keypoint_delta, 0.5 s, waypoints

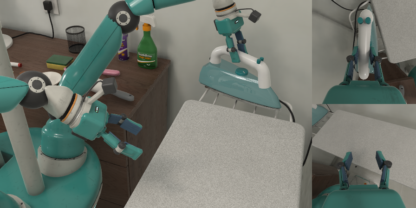R -44 501 556, 81 59 4, 5 1 -100, 65. L 261 519 973, 36 92 -16, -70 16 -70, 29. Camera 1544, 0 59 81, 100 0 0

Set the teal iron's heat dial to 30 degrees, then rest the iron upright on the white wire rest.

R499500500500499499500499499 L497498500522495520481504480
